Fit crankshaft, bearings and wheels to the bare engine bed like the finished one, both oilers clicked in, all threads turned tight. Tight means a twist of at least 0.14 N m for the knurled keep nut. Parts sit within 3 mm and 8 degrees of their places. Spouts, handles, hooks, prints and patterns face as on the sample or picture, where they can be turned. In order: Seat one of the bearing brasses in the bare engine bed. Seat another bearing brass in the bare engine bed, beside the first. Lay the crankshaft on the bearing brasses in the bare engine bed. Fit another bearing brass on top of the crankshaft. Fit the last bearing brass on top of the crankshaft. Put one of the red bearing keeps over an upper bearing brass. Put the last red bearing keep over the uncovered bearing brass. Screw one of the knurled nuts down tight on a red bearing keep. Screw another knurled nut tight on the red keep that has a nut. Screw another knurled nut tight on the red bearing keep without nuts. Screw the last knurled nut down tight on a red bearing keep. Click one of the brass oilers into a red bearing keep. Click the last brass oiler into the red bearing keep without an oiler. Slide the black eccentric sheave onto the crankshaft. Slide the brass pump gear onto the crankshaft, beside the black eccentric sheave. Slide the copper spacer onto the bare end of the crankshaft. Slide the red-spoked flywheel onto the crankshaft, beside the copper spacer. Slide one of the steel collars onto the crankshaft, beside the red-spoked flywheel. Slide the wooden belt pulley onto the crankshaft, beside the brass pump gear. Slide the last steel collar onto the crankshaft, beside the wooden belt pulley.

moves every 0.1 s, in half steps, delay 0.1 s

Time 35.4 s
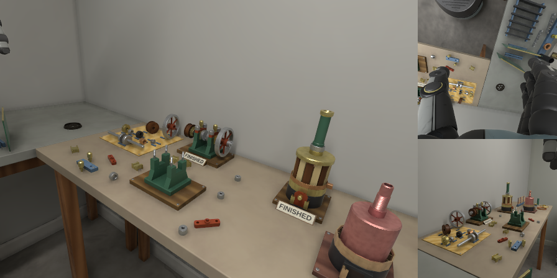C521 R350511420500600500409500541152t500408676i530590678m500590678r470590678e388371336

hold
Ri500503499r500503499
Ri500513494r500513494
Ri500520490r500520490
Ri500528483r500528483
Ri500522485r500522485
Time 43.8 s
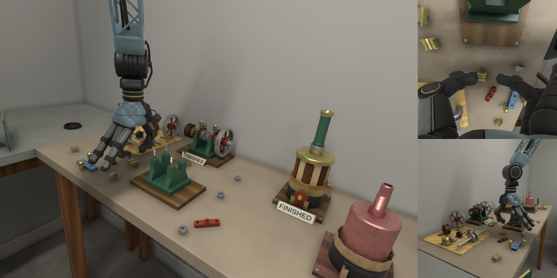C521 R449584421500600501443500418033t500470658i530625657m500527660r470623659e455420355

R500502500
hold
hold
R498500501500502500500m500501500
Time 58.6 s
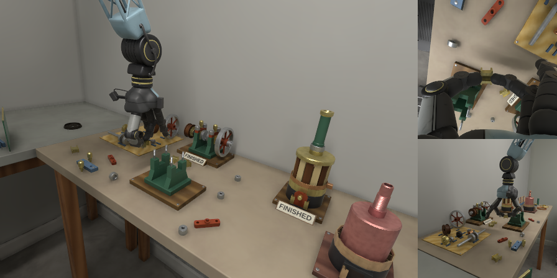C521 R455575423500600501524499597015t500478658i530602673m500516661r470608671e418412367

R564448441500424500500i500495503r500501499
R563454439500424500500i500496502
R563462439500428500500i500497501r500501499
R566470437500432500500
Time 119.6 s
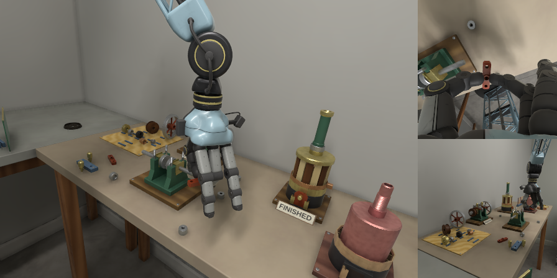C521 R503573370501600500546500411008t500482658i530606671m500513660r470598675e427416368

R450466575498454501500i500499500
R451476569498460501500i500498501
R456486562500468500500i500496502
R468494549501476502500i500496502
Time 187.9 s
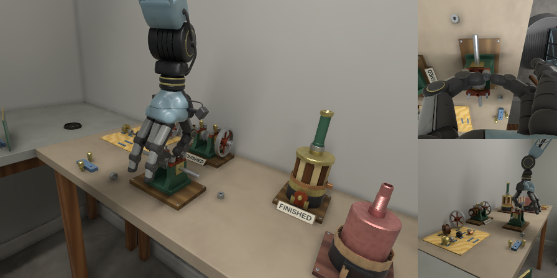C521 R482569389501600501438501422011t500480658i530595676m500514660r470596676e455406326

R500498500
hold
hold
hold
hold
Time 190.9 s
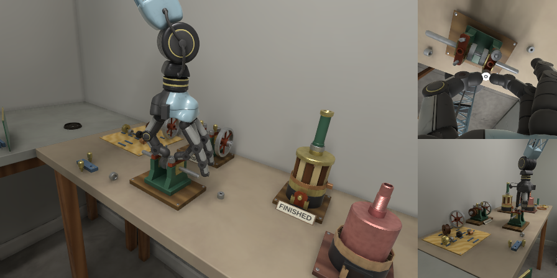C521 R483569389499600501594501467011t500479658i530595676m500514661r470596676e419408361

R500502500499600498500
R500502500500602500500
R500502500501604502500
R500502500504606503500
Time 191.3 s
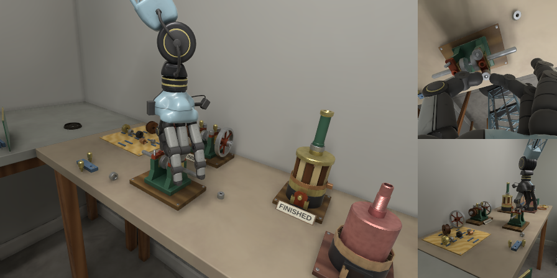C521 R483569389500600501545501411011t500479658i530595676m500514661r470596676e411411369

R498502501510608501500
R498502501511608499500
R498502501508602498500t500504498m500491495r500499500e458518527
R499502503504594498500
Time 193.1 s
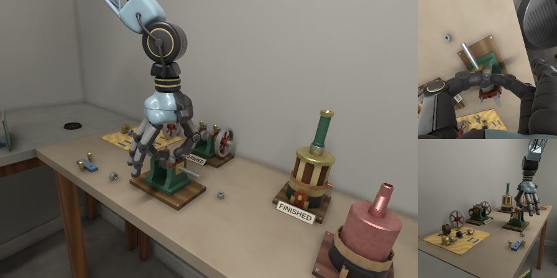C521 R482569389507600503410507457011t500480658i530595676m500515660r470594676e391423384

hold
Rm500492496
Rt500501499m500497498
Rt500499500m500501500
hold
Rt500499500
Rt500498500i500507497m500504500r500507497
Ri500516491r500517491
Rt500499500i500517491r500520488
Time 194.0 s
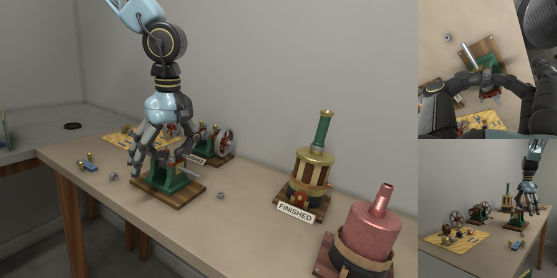C521 R482569389506600503410507457015t500479658i530598674m500517660r470598675e391423384

R500500500500498500500i500516490r500519487
R502500499500474500500t500498500i500514490m500503500r500514489
R501498497502446499500i500511491r500510492
R503498496501432497500
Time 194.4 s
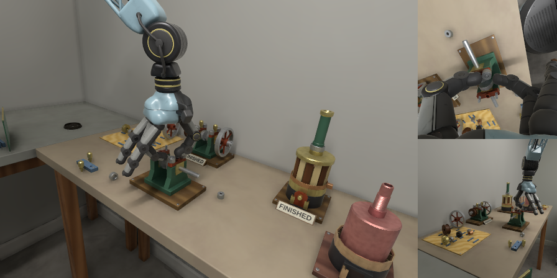C521 R482569389506600504417507445019t500477658i530619662m500520660r470620660e392422383

R503498496501424497500i500504496
R502500499500414500500
R504498498496408502500
R504498500490398503500e533492485
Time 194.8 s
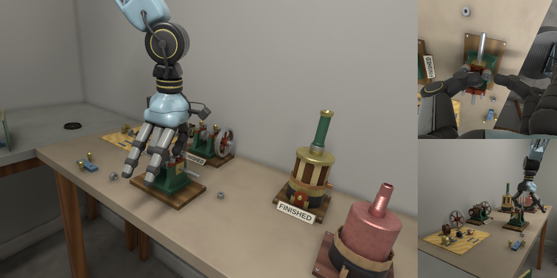C521 R483569389503600507463508408022t500476658i530624657m500522660r470624657e402415375

R502498504488392502500i500501500
R502500504491392500500
R502498499495394498500
R502498499499398498500
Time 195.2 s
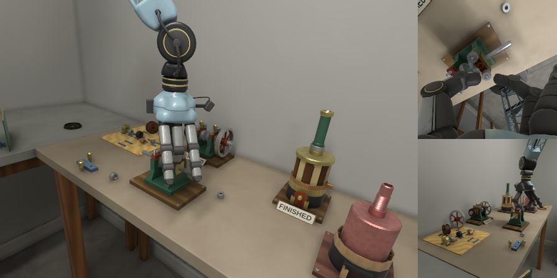C521 R483569389500600501531501405022t500476658i530626656m500522660r470624657e409413371

R501500502500400500500
R503500501500400500500
R501500502500398500500
R499498503500400500500
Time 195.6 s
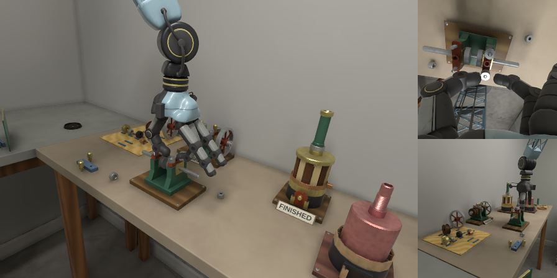C521 R483569389500600500593500463022t500476658i530625657m500522660r470624657e417409363

R501498502500400500500
R500500500501398502500
R498500501501396502500
R498500501500396500500
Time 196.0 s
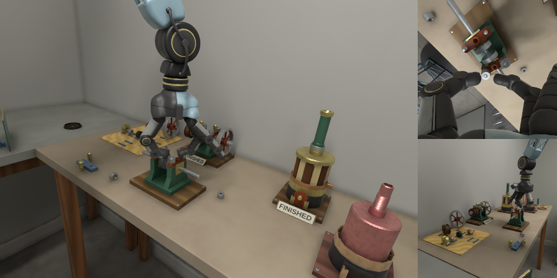C521 R483569390500600500596500529022t500476658i530625657m500522660r470624657e424406356

R498500501500396500500
R498500501500396500500e527494474
R498498501500394500500
R498500501500394500500
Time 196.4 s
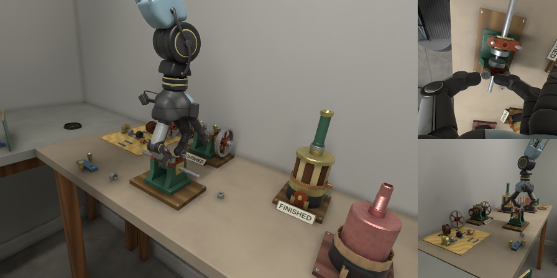C521 R483569390500600500538500593022t500476658i530625657m500522660r470624657e431405349

R497500499500396500500
R499500498500396500500
R497500499500394500500
R499500498498394501500
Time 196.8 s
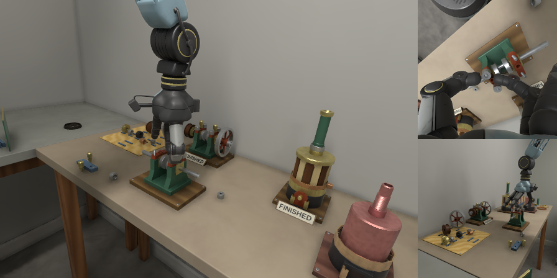C521 R482569390500600500460500592022t500476658i530625657m500522660r470624657e437404343

R499500498498394501500
R499500498500396500500
R499500498501398502500
R499500498500398500500e527504474
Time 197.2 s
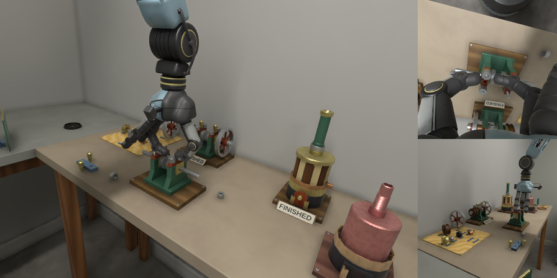C521 R482569389500600500406500535022t500476658i530625657m500522660r470624657e444404337

R501500497501396497500
R498500496502392495500t500501500m500499500
R500500496503392494500t500504500m500496500
R501504497503394494500t500505500m500495500
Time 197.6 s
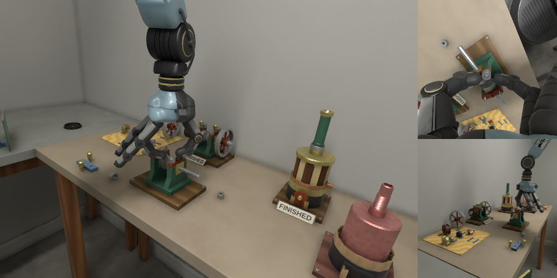C521 R482569389502600501406502467022t500476658i530625657m500522660r470624657e449405330

R501504497503422494500m500495500
R500502500504466498500t500499500m500495500
Rm500495500
Rm500495500
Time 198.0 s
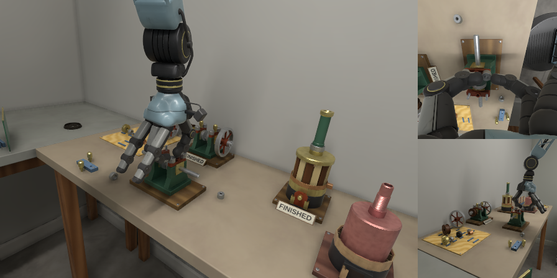C521 R482570389504600505438507422013t500479658i530625657m500515660r470624657e454405325

R500500500500500500500t500500499m500499500
R500500500498522501500t500503499i500499501m500497498r500499501
R499500503496564505500t500505498i500495505m500494496r500493506
R500500504495594507500i500490508
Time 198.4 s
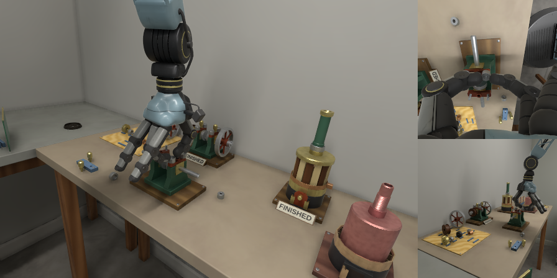C521 R482570389504600504429505430012t500479658i530624657m500514660r470624658e453405325

R500500504497606506500t500505498m500493496r500492506
R500500504498610505500i500492506m500492496r500492506e471498538
R500500504499610503500i500492506r500492506
R502500504501608502500i500492505r500492505
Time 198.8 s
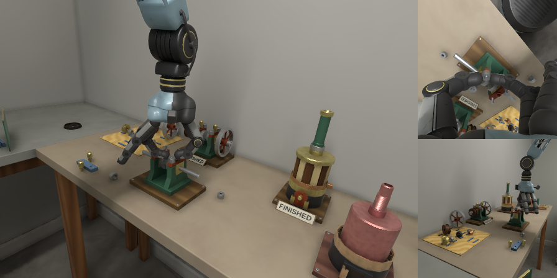C521 R482570389500600500400500502012t500479658i530614666m500515661r470614666e448405333

R502500504500606500500i500492505r500492505
R502500504500606500500i500492505r500492505
R504500503500606500500i500492505r500492505
R504500503500606500500i500494503r500492504
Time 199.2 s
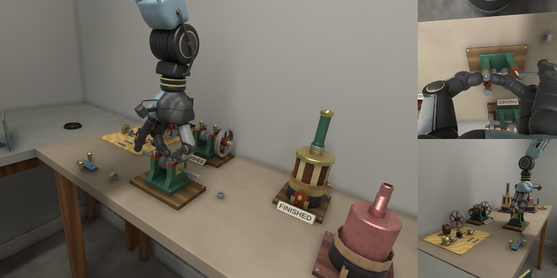C521 R482570389500600500425500567012t500480658i530605671m500515661r470605671e441404339

R505500502500606500500
R505500502500604500500
R505500502500604500500i500497501r500497501
R504500500500606500500e466504534
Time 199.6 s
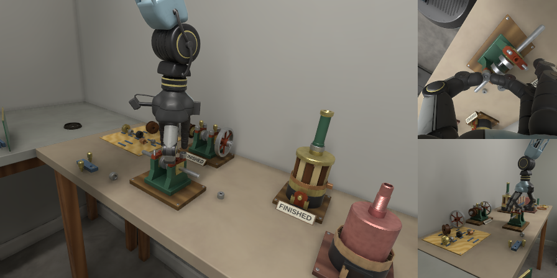C521 R482570390499600500505500600011t500480658i530599675m500515661r470597675e436404345

R506500499500606500500i500496502r500498501
R506500499499606498500
R505500497499606498500
R503500496500606500500
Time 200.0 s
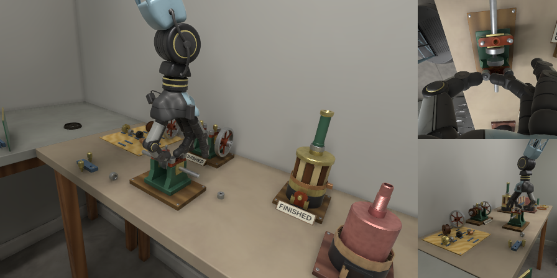C521 R483570390500600500569500573011t500479658i530595676m500514661r470595676e428405352

R503500496500604500500
R503500496500602500500
R501500497500602500500
R501500497500602500500
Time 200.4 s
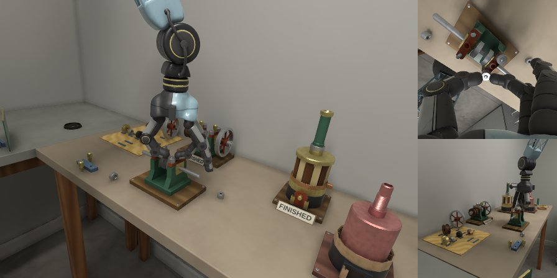C521 R483569389500600501600500493011t500479658i530595677m500514661r470595676e422407358

R501500497499600498500e458516541
R501500497497600499500
R499502498500602500500
R499502498500604500500
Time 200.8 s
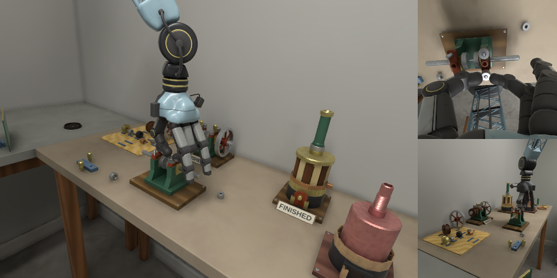C521 R483569389500600500567500426011t500479658i530595677m500514661r470595676e414410366

R499502498503604501500
R497502499507606501500
R497502499512608501500
R498502501511604499500e462516523
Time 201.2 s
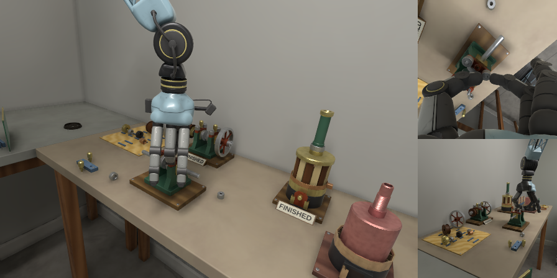C521 R483570389501600504494504400012t500479658i530595677m500514660r470595676e407414372

R498502501506598499500
R497502504502592499500
R499502503498586501500
R500502504496580502500
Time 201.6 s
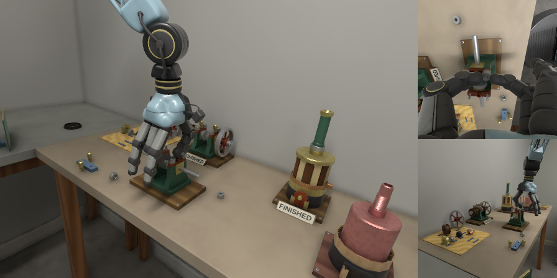C521 R482569389506600506429508430012t500479658i530595677m500514660r470595676e398418378

R500502504498554501500
hold
R501502502500502500500
hold
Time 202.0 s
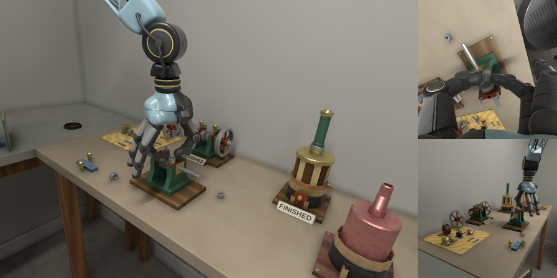C521 R482569389507600503410507456012t500480658i530595677m500515660r470595676e391423384

R500500500500500500500
hold
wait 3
R500500500500500500500
hold
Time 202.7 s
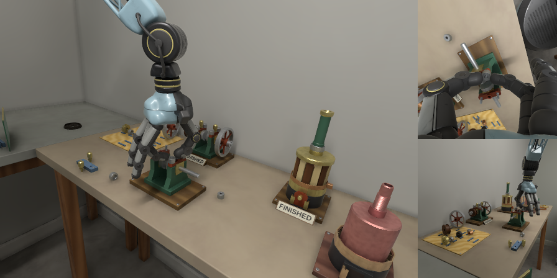C521 R482569389507600503410507456012t500479658i530595677m500515661r470595676e391423384

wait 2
Rt500503498m500495498
Rt500501500m500499500
Rt500499500m500501500
hold
Rt500498500m500502500
Rt500498500i500511494m500504500r500511494
Rt500499500i500517491r500519490
Rt500501500i500519489r500520488
R500500500500490500500t500500499i500516489m500502500r500516489
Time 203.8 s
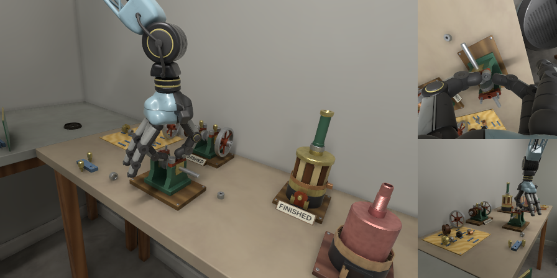C521 R482569389507600503410507456017t500478658i530604672m500518661r470605672e391423384

R502500499500460500500t500498500i500512491m500503500r500506495
R504498498501434497500t500498500i500510492r500506495
R502498499502422499500r500505496
R502498499500414500500i500503497
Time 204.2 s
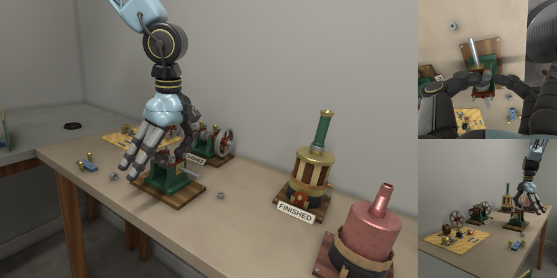C521 R483569389506600506430508429021t500477658i530623659m500521661r470616665e396419380

R502498499498408501500r500505496
R502498499492400502500r500505496e536486478
R503498501488394502500i500503497r500505496
R504498503488392499500
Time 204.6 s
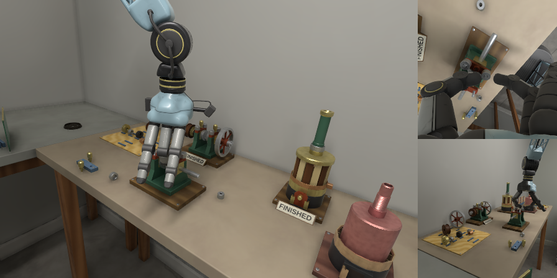C521 R483569388502600505485505401022t500476658i530622660m500522661r470621660e405414373

R503500501495394498500
R502498499497396499500
R501498502500398500500
R501500502500398500500
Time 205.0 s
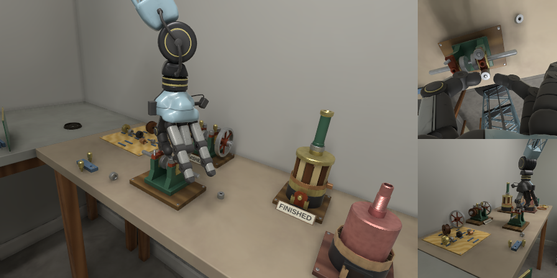C521 R483569389500600500568499427022t500476658i530622660m500522661r470625657e412411368

R503500501500400500500
R501500502501400502500
R499498503501400502500e531490470
R500498500500400500500i500504496
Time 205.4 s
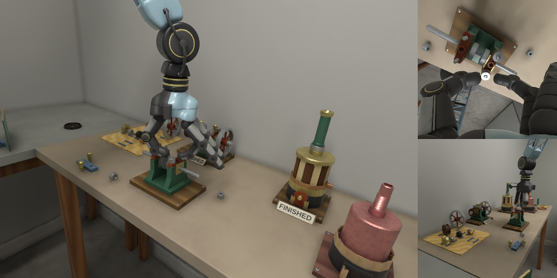C521 R483569389500600500600500494022t500476658i530622660m500522661r470625657e420407360

R498500501500398500500
R498500501500394500500
R500500500500394500500i500505496
R498500501500396500500
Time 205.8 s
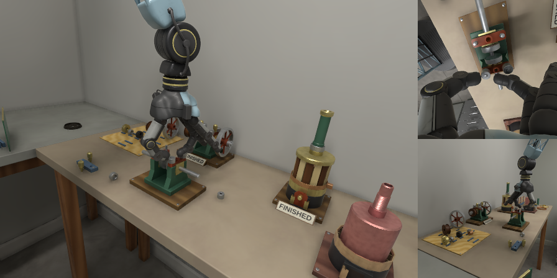C521 R483569390500600500575500567022t500476658i530622660m500522661r470625657e426406353

R498500501500396500500i500503497
R498500501500394500500
R498498501501394502500i500499501
R497500499501394502500
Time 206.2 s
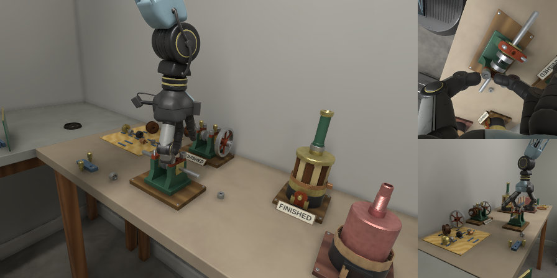C521 R483569390500600500504500600022t500476658i530625656m500522661r470625657e433404347

R499500498500396500500
R497500499500396500500
R497500499500394500500
R498500496500394500500
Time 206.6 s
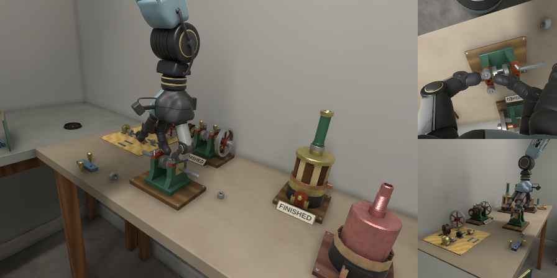C521 R482569390500600500431500573022t500476658i530624657m500522661r470625657e440404340

R501500497500396500500e526502477
R499500498500396500500
R499500498499394498500
R501500497500390496500
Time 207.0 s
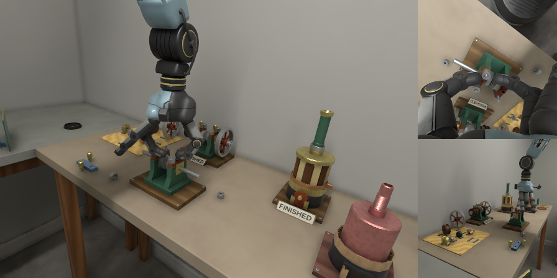C521 R482569389500600500400500502022t500476658i530624657m500522661r470625657e446405334

R501500497503390494500t500504500m500496500
R501504497505394493500t500505500m500494500
R500504496503416494500
R499502498503456496500t500504500m500494500
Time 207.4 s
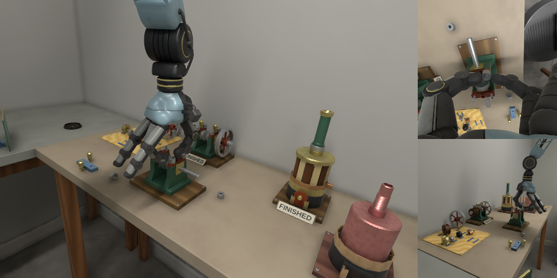C521 R482570389504600504429505429015t500479658i530624657m500518661r470625657e452405327

Rt500499499m500494499
Rm500494499
Rt500502498i500499501m500497498r500499501
R501500502499520503500t500505498i500496504m500496497r500495504
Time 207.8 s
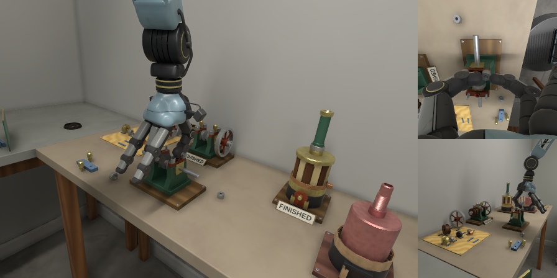C521 R482570389505600505438507422012t500478658i530624657m500514661r470625657e453405325

R499500503498560505500t500506497i500493506m500494496r500493506
R499500503497592506500i500491507r500493506
R500498504495606507500i500490507m500493496r500492506
R500498504497610506500i500494505r500492506
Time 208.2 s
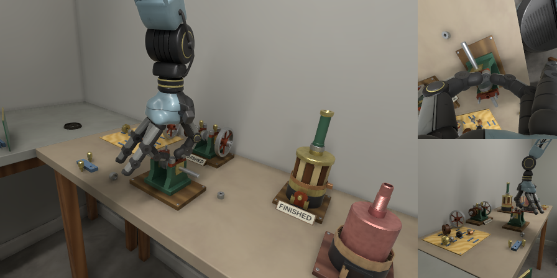C521 R482570389502600501408503460012t500479658i530614666m500514660r470618663e451405329

R501500502499610503500t500505498i500498501r500492506
R501500502500608500500m500492496r500492505
R501500502500606500500i500499501r500492505
R502500504500606500500i500495503e465498532
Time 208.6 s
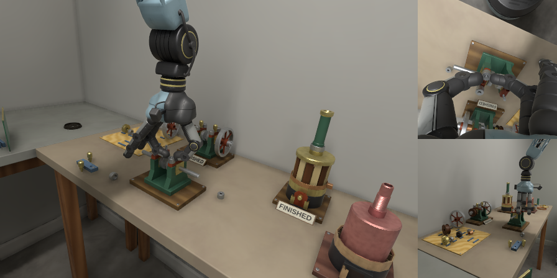C521 R482570389500600500405500530011t500480658i530608670m500515661r470609669e445405336

R504500503500606500500r500494503
R504500503500606500500i500497501
R503500501500606500500i500498501r500495502
R503500501500606500500i500497502r500495502
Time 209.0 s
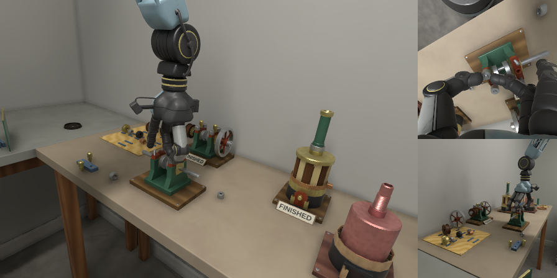C521 R482570390500600500465500594012t500480658i530603672m500515661r470601674e438405342

R502500499500604500500i500495502r500495502
R502500499500604500500i500497501
R500502500500606500500e464504535
R500500500500606500500i500496502
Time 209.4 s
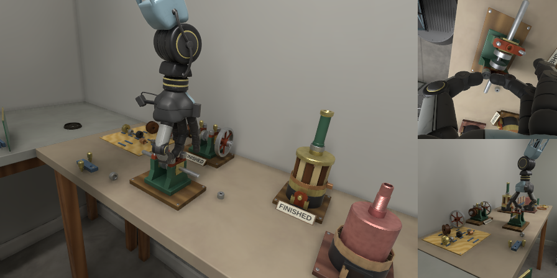C521 R483570390499600500533500595011t500480658i530599675m500514661r470596676e433405348

R500500500500606500500
R502502499500606500500
R502502499500606500500
R502500499500604500500
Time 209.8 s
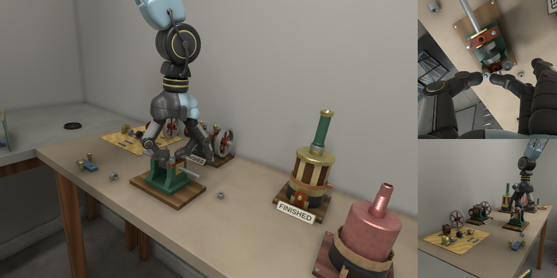C521 R483570389500600501594500533011t500479659i530596676m500514660r470595676e425406355

R501500497500602500500
R501502497498600501500
R499502498498600501500e459518542
R500502500499602498500
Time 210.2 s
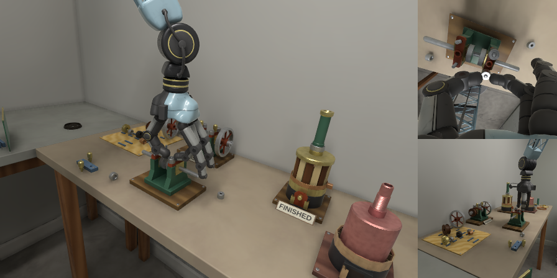C521 R483570389499600501594501467011t500479659i530595676m500514660r470595676e419408362

R499502498499602498500
R498502496500602500500
R499502498503604501500
R497502499507608501500
